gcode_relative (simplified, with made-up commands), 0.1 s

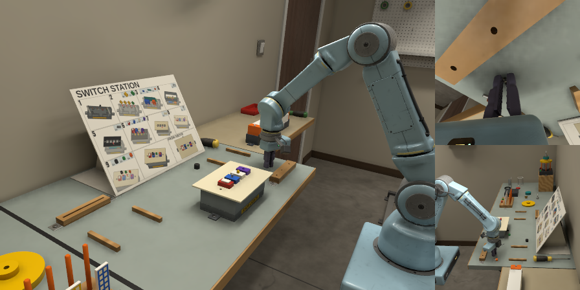R 503 -39 12, -1 0 -100, 39 92 0, 8. Camera 125 903 437, 49 -80 -34, -84 -54 5

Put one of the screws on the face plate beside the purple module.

G91 G1 X0.0 Y0.0 Z4.0 A0.0 B0.0 C0.0 S0.0
